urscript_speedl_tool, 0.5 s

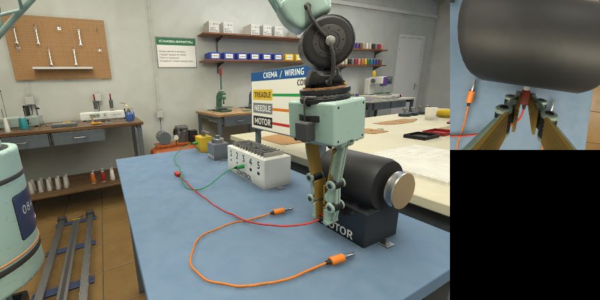R 207 266 497, 8 100 4, 44 0 -90, 17. Camera 334, -1 24 97, 100 4 0

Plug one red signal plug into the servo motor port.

speedl(in_tool([0.038, 0.000, 0.004, 0.00, 0.00, 0.00]), a=5)
rq_move(255)
